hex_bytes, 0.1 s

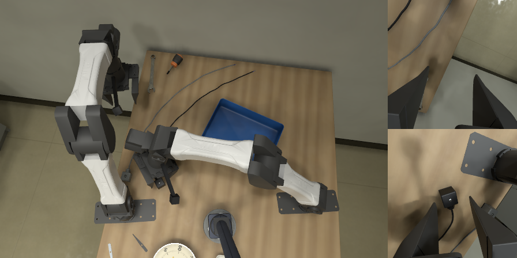R -109 856 139, -25 96 -15, -83 -29 -48, 55. L -232 788 390, 2 100 -1, -100 2 -6, 75. Camera 908, 0 94 35, 100 0 0

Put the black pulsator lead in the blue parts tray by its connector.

7E880483E7F07F17F0444800800800800800800000
